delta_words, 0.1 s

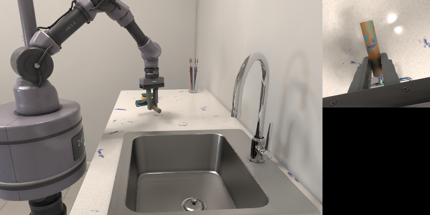R -46 362 1179, 1 100 0, -87 0 -49, 20. Camera 1331, 0 30 95, 100 1 0

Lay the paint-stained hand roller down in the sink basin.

R up 5 tipaway 0 close 20
